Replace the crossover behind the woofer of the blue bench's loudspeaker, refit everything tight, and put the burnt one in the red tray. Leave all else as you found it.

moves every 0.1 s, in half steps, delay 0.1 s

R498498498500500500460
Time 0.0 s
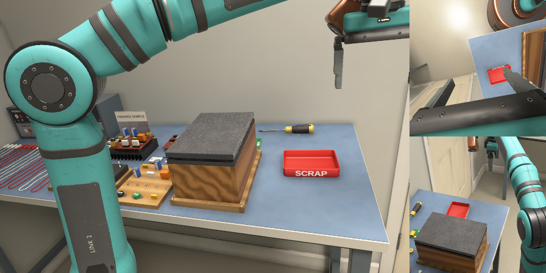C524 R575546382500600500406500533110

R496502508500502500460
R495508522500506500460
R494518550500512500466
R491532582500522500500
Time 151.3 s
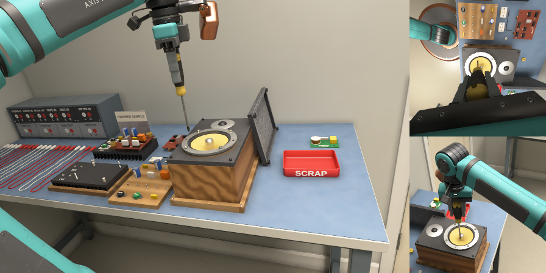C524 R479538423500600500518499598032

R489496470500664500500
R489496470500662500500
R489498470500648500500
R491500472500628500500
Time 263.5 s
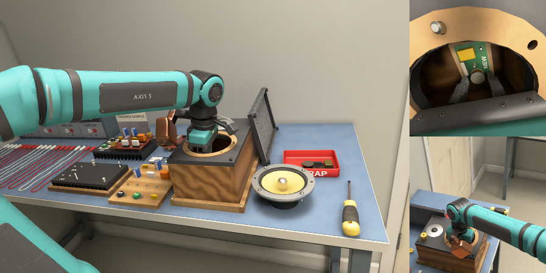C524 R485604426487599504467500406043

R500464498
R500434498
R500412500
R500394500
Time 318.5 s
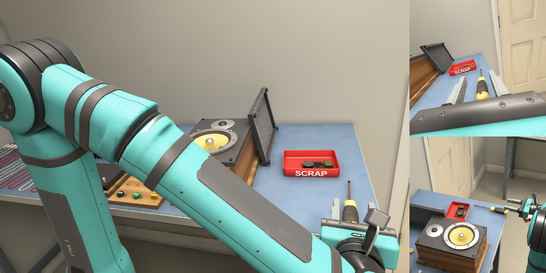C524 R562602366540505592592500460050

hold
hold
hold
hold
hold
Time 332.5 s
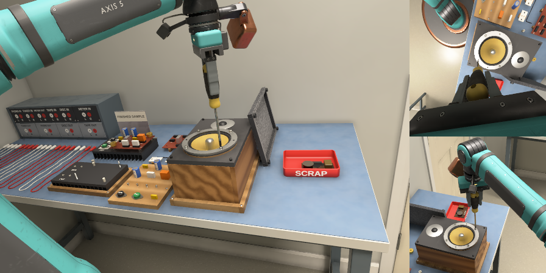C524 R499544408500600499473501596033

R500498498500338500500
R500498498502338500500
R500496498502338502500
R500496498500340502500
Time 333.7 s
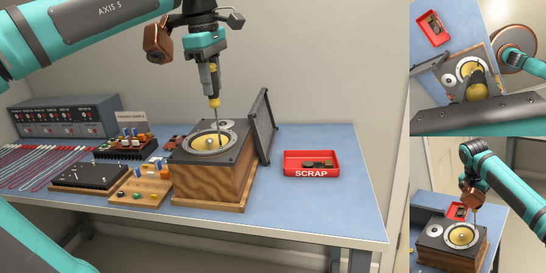C524 R499544408501600501462501408033

R500510498
hold
hold
hold
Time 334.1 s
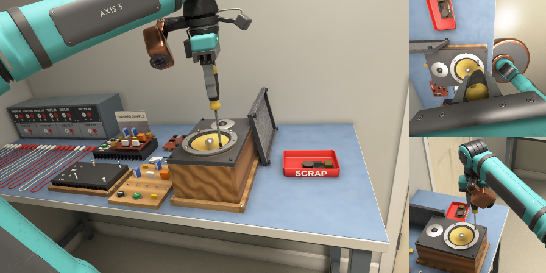C524 R499546408500600501488501401033

R500502498500500500500
hold
R500502498500514500500
R500502498500556500500
R500502498500600500500
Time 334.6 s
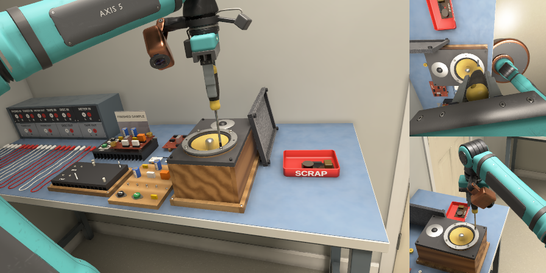C524 R499546408500600501486501401033

R500502496500636500500
R500502496500654500500
R500502496500660500500
R500502498500662500500
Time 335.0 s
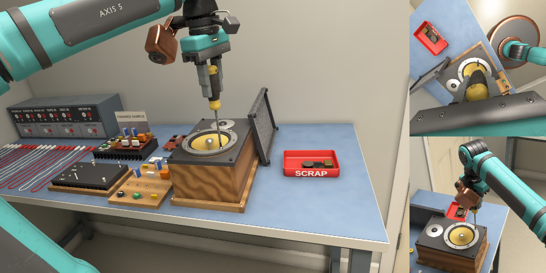C524 R499546408500600501429501429033

R500502498498664500500
R500502498498664500500
R498502496498664500500
R498502496500664498500
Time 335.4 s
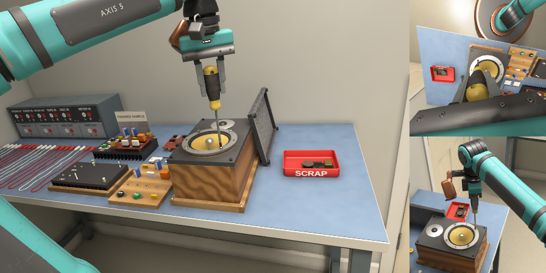C524 R499546408500600500401500514033

R498502496498664498500
R498502496498664498500
R500502498498664500500
R500502498498664500500
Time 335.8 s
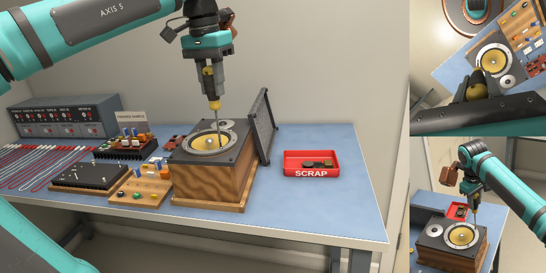C524 R499546408500600500443500582033

R498502498498664500500
R498502498498664500500
R498502496498664500500
R498502498498664500500
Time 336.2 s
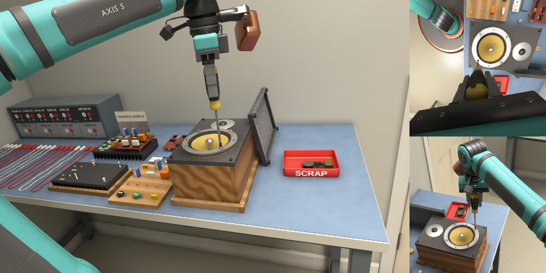C524 R499546408499600500523500597033

R498502498498664500500
R498502498498664500500
R498502498498664500500
R500502498498664500500
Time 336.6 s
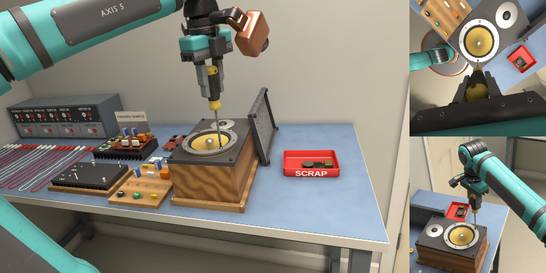C524 R499546408499600500582500558033

R500500498498652500500
R500494498498612502500
R500490498498558500500
R500488496500482500500
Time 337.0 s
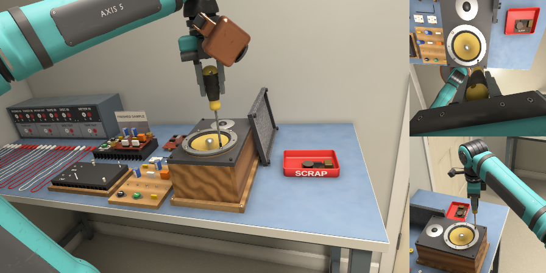C524 R499546408499600501599501490033

R498490496500416500500
R498494498500372500500
R500496498500350500500
R500496498500344500500
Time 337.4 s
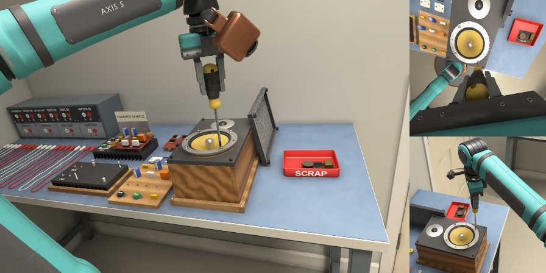C524 R499545408499600500597501526033

R500496498502340500500
R498498496502340500500
R498498496502338500500
R498498496502338500500
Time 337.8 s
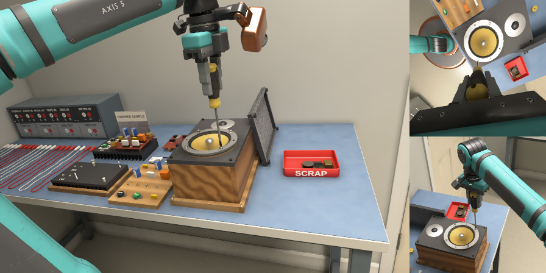C524 R499544408499600499538501593033

R500498498500338500500
R500498498500340500500
R500498498500340500500
R500498498502340500500
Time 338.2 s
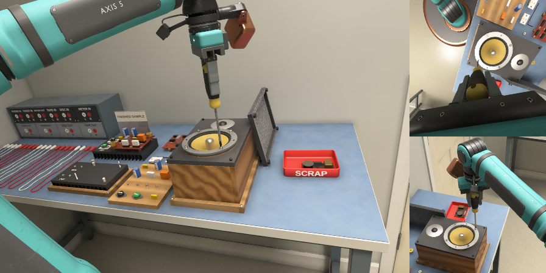C524 R499544408500600499467501594033

R500498498502338502500
R500498498502338502500
R500498498500338500500
R500498498500340500500
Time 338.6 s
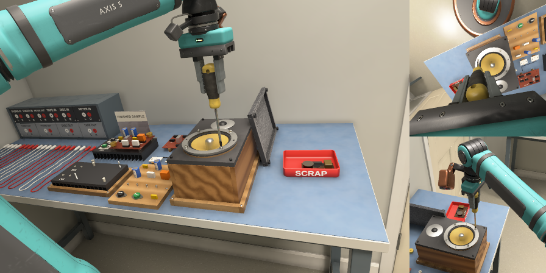C524 R499545408501600500408501540033

R498496498500340500500
R498496498500340500500
R498498498500338500500
R500498498500338500500
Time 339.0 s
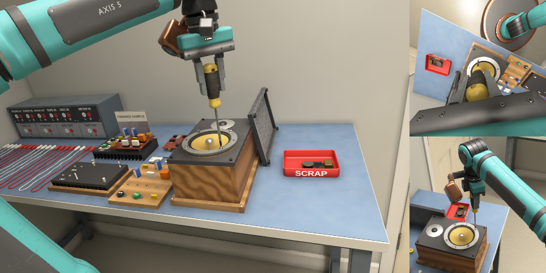C524 R499544408501600501409501460033

R500498498500338500500
R500498498500346500500
R500504498500384500500
R498510498
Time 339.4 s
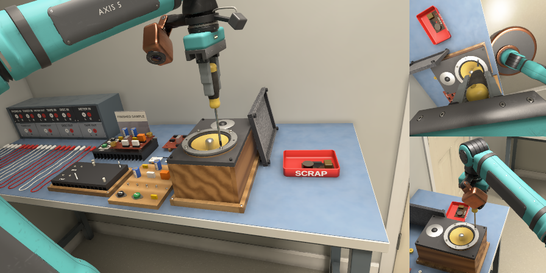C524 R499545408500600502474502403033

R498510498498468500500
hold
R500502498
R500502498500498500500
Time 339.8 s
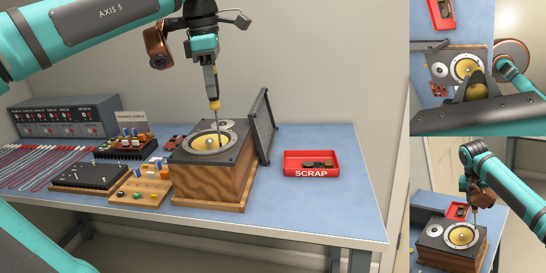C524 R499546408500600501488501401033

hold
hold
R500502498500546500500
R500502498500592500500
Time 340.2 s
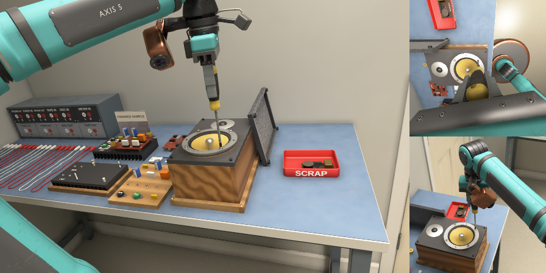C524 R499546408500600501488501401033

R500502498500634500500
R500502498500654500500
R500502498500660500500
R500502496500664500500
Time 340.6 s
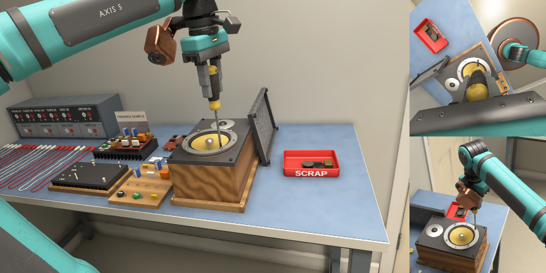C524 R499546408501600500425501433033

R500502496500664500500
R500502496500664500500
R500502496500664500500
R500502498498664500500
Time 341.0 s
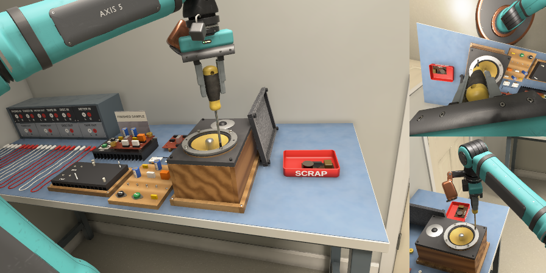C524 R499546408500600500401500510033

R500502498498664500500
R498502498498664500500
R498502498498664498500
R498502496498664498500
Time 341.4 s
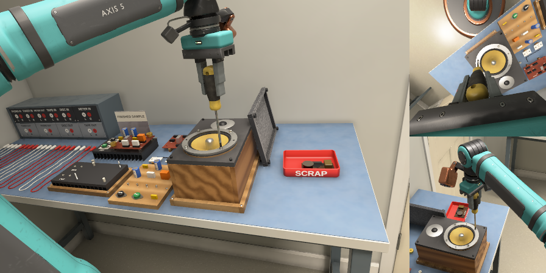C524 R499546408500600500432500574033

R498502496498664500500
R498502496498664500500
R498502498498662500500
R498502498498662500500
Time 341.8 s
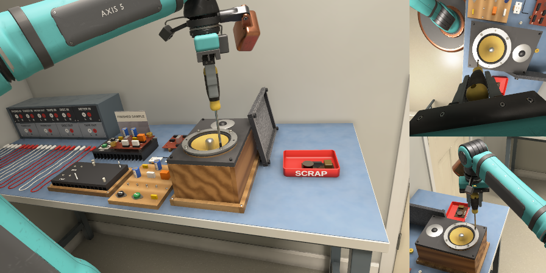C524 R499546408499600500519500598033

R498502498498662500500
R500502498498664500500
R500502498498664500500
R500502498498664502500
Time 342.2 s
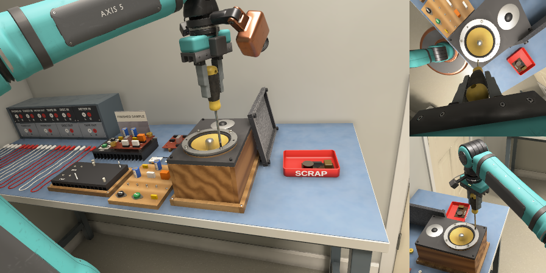C524 R499546408499600500579500562033

R500502498498660502500
R500496498500622500500
R498490498500572500500
R498488498500496500500
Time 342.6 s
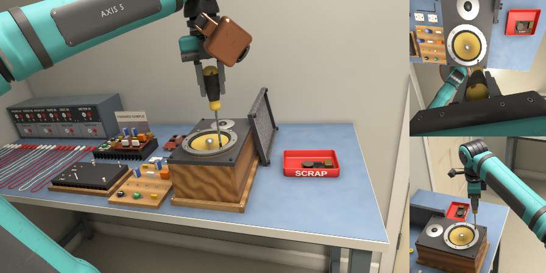C524 R499546408499600501600501491033

R498488498500428500500
R500492498500378500500
R500496498500352500500
R500498496500344500500
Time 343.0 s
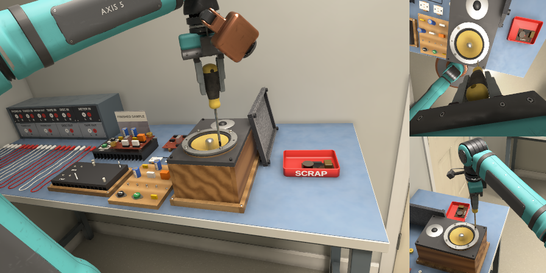C524 R499545408499600500597501522033

R500498496500342500500
R498498496502340500500
R498498498502340500500
R498498498502338500500
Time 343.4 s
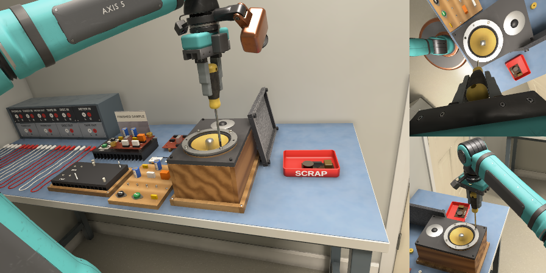C524 R499545408499600499551501586033

R500498498502338500500
R500498498502338500500
R500496498502340500500
R500496498502340500500
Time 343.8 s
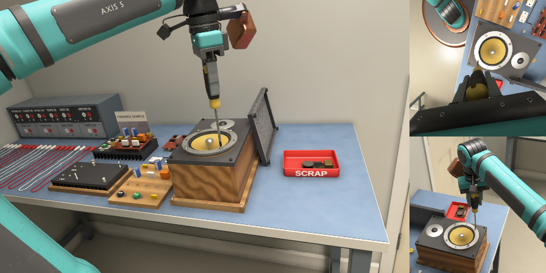C524 R499545408500600499461501592033

R500496498500340500500
R500498496500338500500
R500498498500338500500
R498498498500338500500
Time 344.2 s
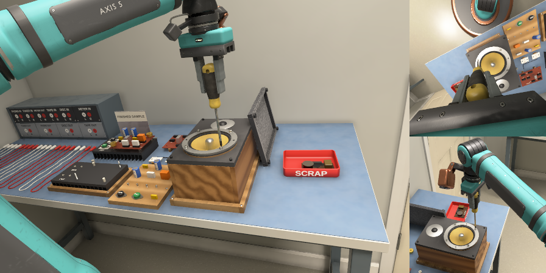C524 R499545408501600499410501543033

R498498498500338500500
R498498498500340500500
R500498498500338500500
R500498498500338500500
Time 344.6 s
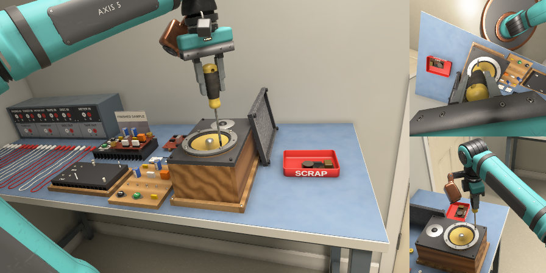C524 R499545408501600500407501463033

R500498498500338500500
R500498498500342500500
R500504498498376500500
R500510498498422500500
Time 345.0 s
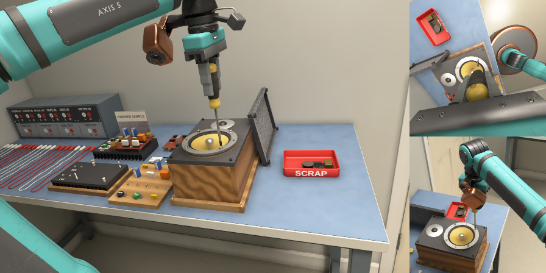C524 R499545408501600502472502404033

R498510498498462500500
R498506498
hold
hold
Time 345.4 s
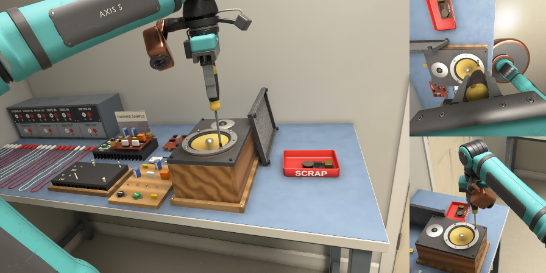C524 R499546408501600501488501401033

R500502498
hold
R500502498500504500500
R500502498500538500500
R500502498500582500500
R500502498500624500500
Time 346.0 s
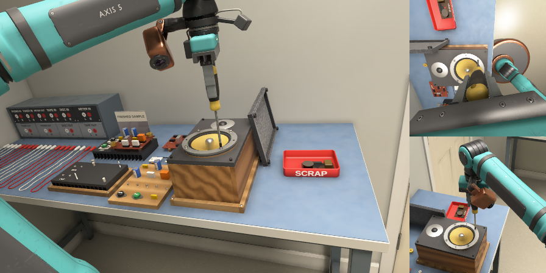C524 R499546408501600501481501402033

R500502498500648500500
R500502498500658500500
R500502496500662500500
R500502496500664500500
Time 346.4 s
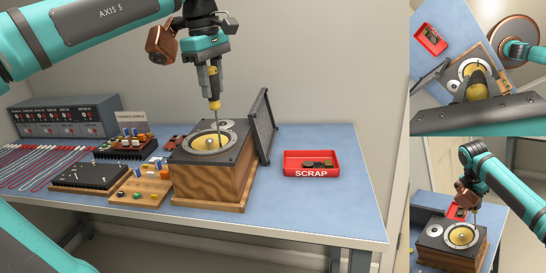C524 R499546408501600500428501430033

R500502496500664500500
R500502496500664498500
R500502498500664498500
R498502498498664498500
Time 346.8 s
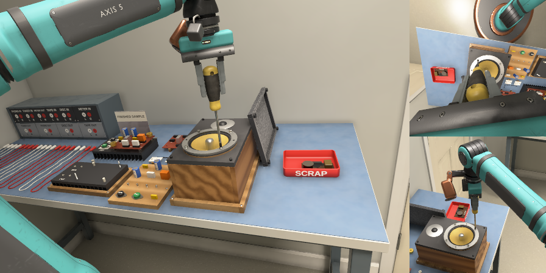C524 R499546408500600500401500516033

R500502498498664498500
R500502498498664500500
R500502496500664498500
R498502496500664498500
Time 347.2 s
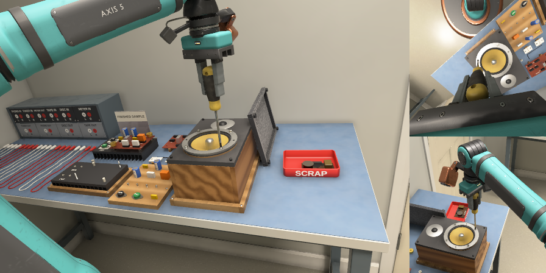C524 R499546408500600499437500578033

R498502496498664498500
R498502498498664500500
R500502498498664500500
R500502498498664500500
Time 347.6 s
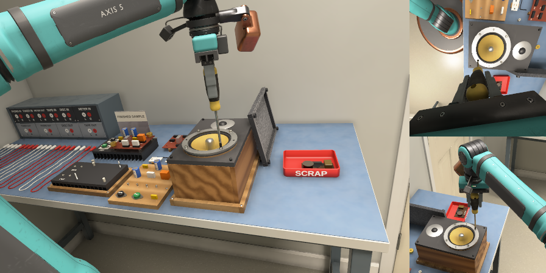C524 R499546408500600500514500599033

R500502498498662500500
R500502498498662500500
R500502498498664500500
R500502498498662500500
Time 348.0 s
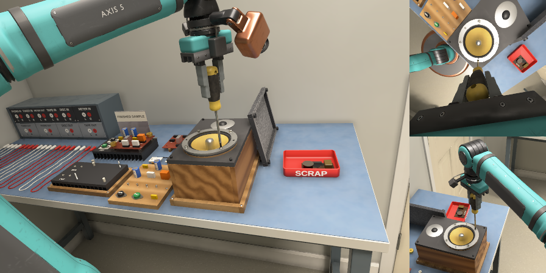C524 R499546408499600500588501548033

R500498498498632500500
R498490498
R498488498500510500500
R498488496500440500500
